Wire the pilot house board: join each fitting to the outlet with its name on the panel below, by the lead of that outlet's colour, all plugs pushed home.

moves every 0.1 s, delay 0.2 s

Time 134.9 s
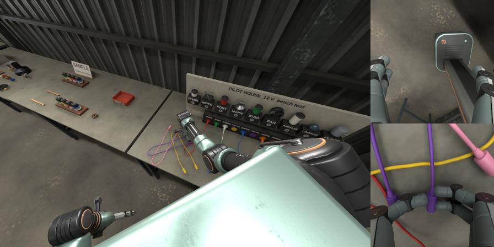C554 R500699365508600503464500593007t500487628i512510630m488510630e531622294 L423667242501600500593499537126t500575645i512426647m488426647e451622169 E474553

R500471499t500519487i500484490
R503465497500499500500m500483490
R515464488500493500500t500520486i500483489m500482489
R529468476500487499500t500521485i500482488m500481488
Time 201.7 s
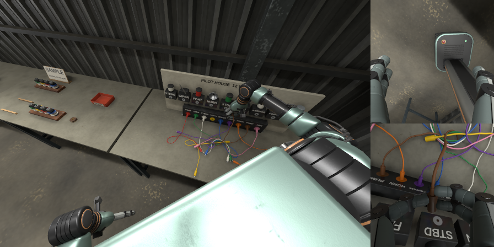C554 R570649373499599512400500490006t500488629i512510630m488511630e611589297 L423667242501600500593499537126t500575645i512426647m488426647e451622169 E474553

hold
R499498498
R498498497
hold
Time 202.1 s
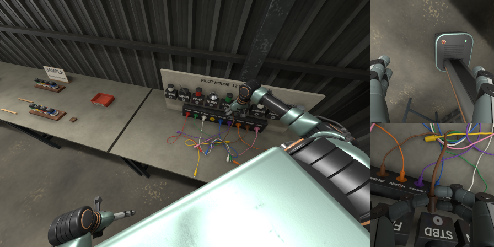C554 R570649372499599512400500490006t500488629i512510630m488511630e611588297 L423667242501600500593499537126t500575645i512426647m488426647e451622169 E474553

hold
R500499499
hold
B499497498
B495488491
B489475481
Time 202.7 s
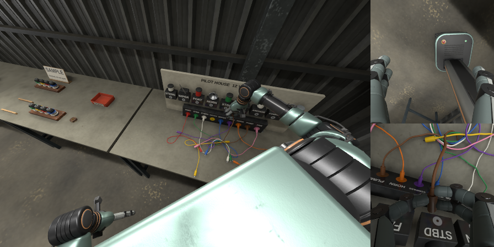C554 R570649372499599512400500490006t500488629i512510630m488511630e611588297 L423667242501600500593499537126t500575645i512426647m488426647e451622169 E474553

B483462472
B478452464
B475446460
B474445459
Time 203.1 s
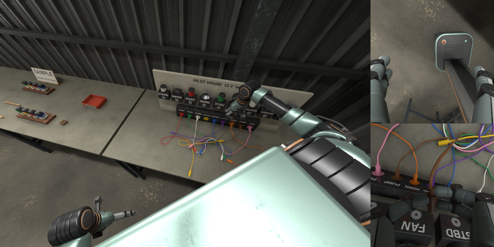C554 R571648372500599512400501491006t500488629i512510630m488511630e615588297 L425668242502600500593498537126t500575645i512426647m488426647e455622169 E474553

B475446459
B477451462
B481459468
B486470476
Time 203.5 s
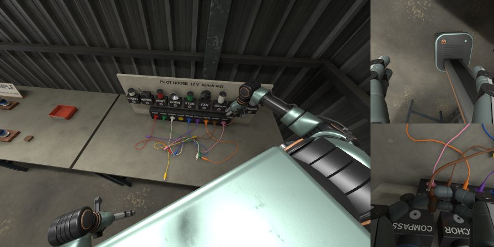C554 R569649372498599512400499490006t500488629i512510630m488511630e609588296 L422667242501600500593499537126t500575645i512426647m488426647e449622168 E474553

B492482485
hold
hold
hold
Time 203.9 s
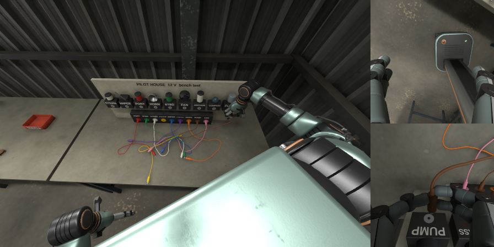C554 R568649372498599512400499491006t500488629i512510630m488511630e609588297 L422667242501600500593499537126t500575645i512426647m488426647e448622169 E474553

hold
hold
hold
hold
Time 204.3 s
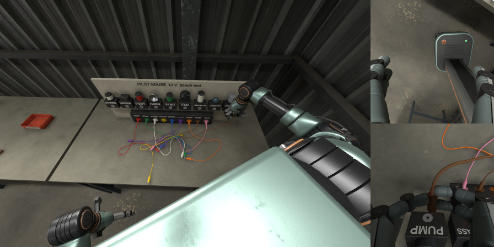C554 R570648372499599512400500490006t500488629i512510630m488511630e613588297 L423668242502600500593498537126t500575645i512426647m488426647e452622169 E474553

hold
hold
hold
hold
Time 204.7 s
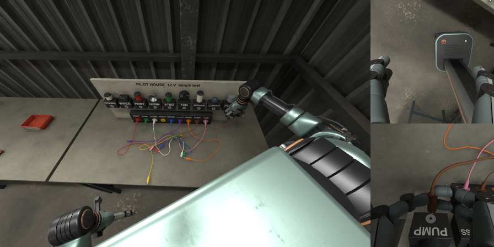C554 R570649372499599512400500491006t500488629i512510630m488511630e610588297 L423667242501600500593499537126t500575645i512426647m488426647e450622169 E474553

hold
R504506508500501500500
R505513516500502500500
R501517518499502500500
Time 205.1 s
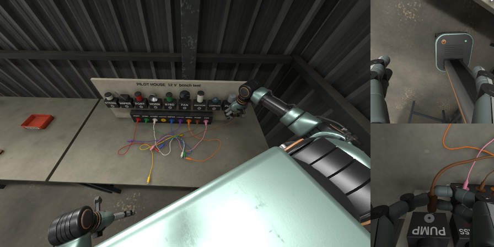C554 R570649372499599512400500491006t500488629i512510630m488511630e611588297 L423667242501600500593499537126t500575645i512426647m488426647e451622169 E474553

R497515516499502500500
R497509513
R499502510
R500498508501500499500
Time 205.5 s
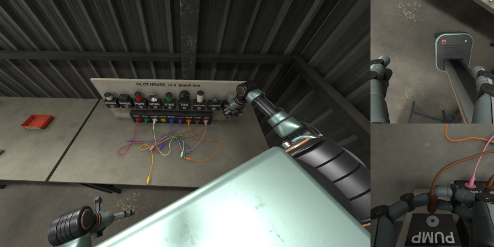C554 R570655379499599511400499494006t500488629i512510630m488511630e601599299 L423667242501600500593499537126t500575645i512426647m488426647e451622169 E474553

R500498507
R500498507
R500499507
R500499507
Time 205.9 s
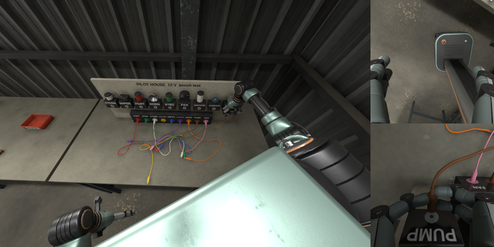C554 R570656384499599511400500494006t500488629i512510630m488511630e596602302 L423667242501600500593499537126t500575645i512426647m488426647e451622169 E474553

R500498508
R501497509
R501497510
R501498512
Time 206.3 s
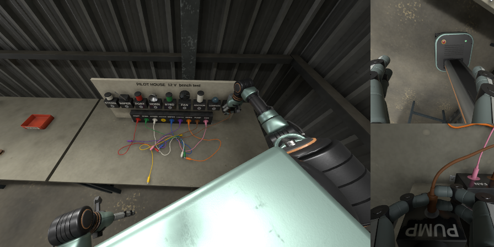C554 R570656387499599510400500494006t500488629i512510630m488511630e593603305 L423667242501600500593499537126t500575645i512426647m488426647e451622170 E474553

R501498511t500523481i500479486m500478486
hold
hold
R501498506
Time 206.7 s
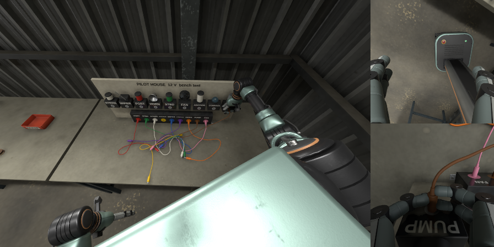C554 R570656390499600510400500494006t500488629i512510630m488511630e590603308 L423667243501600501593499537126t500575645i512426647m488426647e451622171 E474553

R500499502
R500499500
R500499498
hold
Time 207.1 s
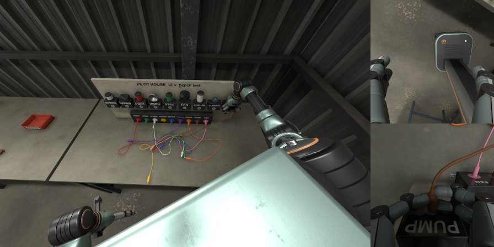C554 R570656389500599511400500494006t500488629i512510630m488511630e591603307 L423667243501600500593499537126t500575645i512426647m488426647e451622170 E474553

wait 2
Rt500521484i500481488m500480488
Rt500510492i500493494m500491494
Rt500496499i500506499m500505499
Rt500490502i500511500m500510500
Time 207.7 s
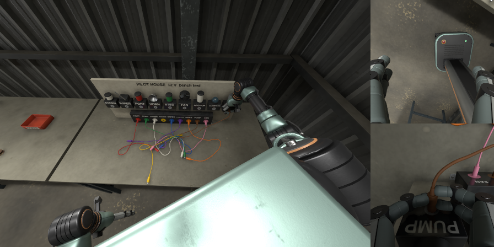C554 R570656388499599511400500494006t500488629i512510630m488511630e592603305 L423667242501600500593499537126t500575645i512426647m488426647e451622169 E474553

Rt500489503i500511501m500510501
R500499498t500492501m500507501
Rt500498499i500503500m500502500
hold
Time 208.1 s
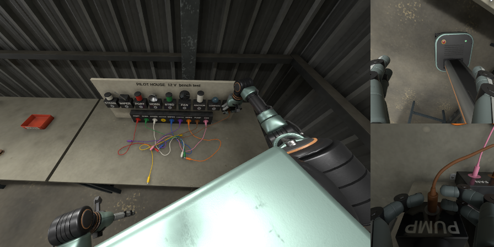C554 R570656388499599511400500494025t500478630i512520630m488520631e592603305 L423667242501600500593499537126t500575645i512426647m488426647e451622169 E474553

R500491494t500501500i500499500
R500479487
R498473473500493500500
R496476457499482500500
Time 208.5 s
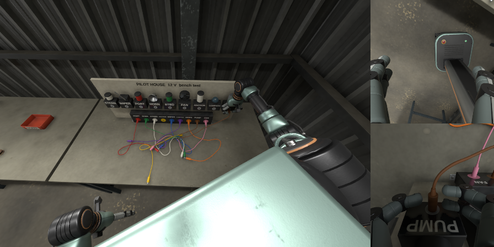C554 R570654386499599511400500494027t500478629i512521630m488521630e593602304 L423667242501600500593499537126t500575645i512426647m488426647e451622169 E474553

R492487445497471500500
R489503442496464499500
R487516445495460498500
R487524448495458498500
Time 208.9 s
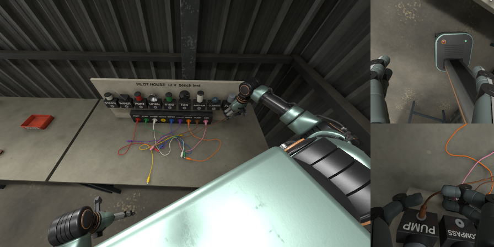C554 R568647369498600509406501465027t500478630i512521631m488521630e610588298 L423667242501600500593499537126t500575645i512426647m488426647e451622169 E474553

R487528451496460498500
R488529451497463498500
R490525456498471498500
R493518465499481499500
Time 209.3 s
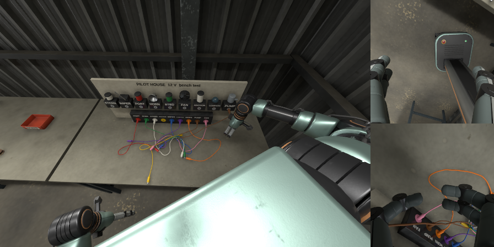C554 R564658347498600502442500418027t500478630i512521631m488521630e618578292 L423667242501600500593499537126t500575645i512426647m488426647e451622169 E474553

R495511478500490500500
R497505490
hold
R500499500499500499500
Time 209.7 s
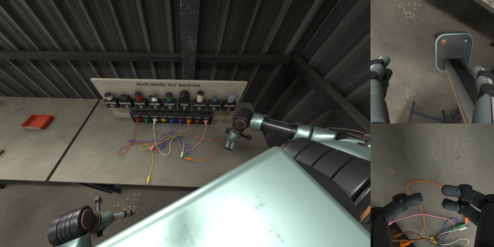C554 R561665335499600501464500407027t500478630i512521631m488521630e619583286 L423667243501600500593499537126t500575645i512426647m488426647e451622170 E474553

hold
R500499500500500500500
R500499499
hold
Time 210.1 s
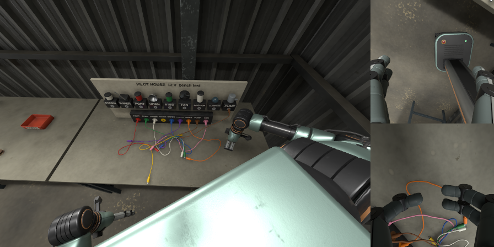C554 R561665334500600500465500406027t500478630i512521631m488521630e619585284 L423667242501600500593499537126t500575645i512426647m488426647e451622169 E474553

hold
B501502503
B503510512
B505520526
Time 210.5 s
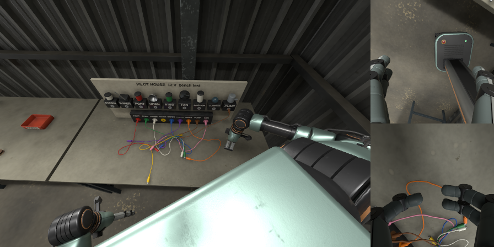C554 R561665334500600500465500406027t500478630i512521631m488521630e619584285 L423667242501600500593499537126t500575645i512426647m488426647e451622169 E474553

B507531539
B510541552
B512550561
B512556569
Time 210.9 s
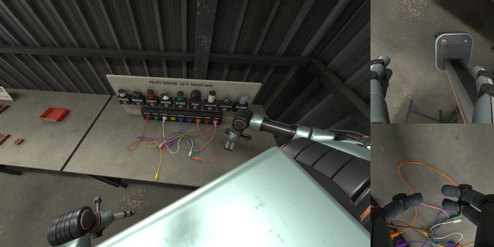C554 R560666334499600500465500406027t500478630i512521631m488521630e620584282 L422667242501600500593499537126t500575645i512426647m488426647e449622170 E474553

B512560574
B513560577
B513560577
B512558574
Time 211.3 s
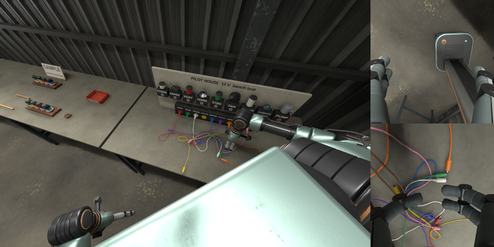C554 R561665334500600500465500407027t500478630i512521631m488521630e624584281 L423667242501600500593499537126t500575645i512426647m488426647e452622170 E474553

B511553567
B510548561
B509541552
B507529538
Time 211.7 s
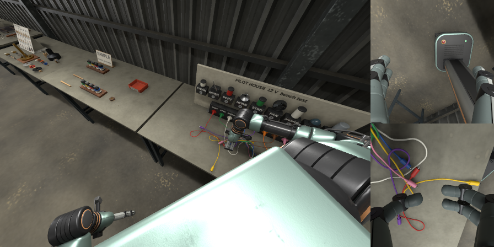C554 R562665334500600500464500407027t500478630i512521631m488521630e624584282 L424667242502600500593498537126t500575645i512426647m488426647e453622171 E474553

B506520526
B503508511
hold
hold
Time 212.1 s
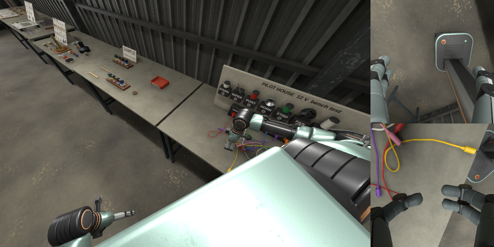C554 R562665334501600500465500407027t500478630i512521631m488521630e622584285 L424668243502600501593498537126t500575645i512426647m488426647e453622170 E474553

hold
hold
hold
hold
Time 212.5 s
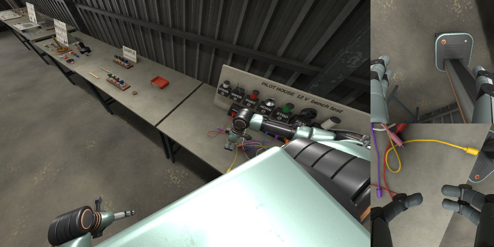C554 R561666334500600500465500407027t500478630i512521631m488521630e618584285 L423667242501600500593499537126t500575645i512426647m488426647e450622169 E474553

hold
hold
hold
R510507511
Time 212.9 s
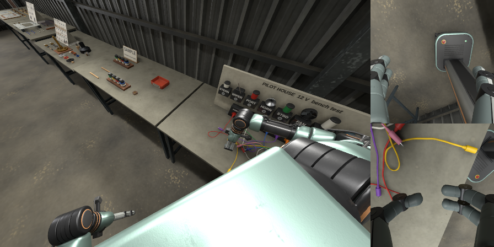C554 R561665334500600500465500407027t500478630i512521631m488521630e619584285 L423667242501600500593499537126t500575645i512426647m488426647e451622169 E474553

R519516523
R527523534
R531527537
R526527531
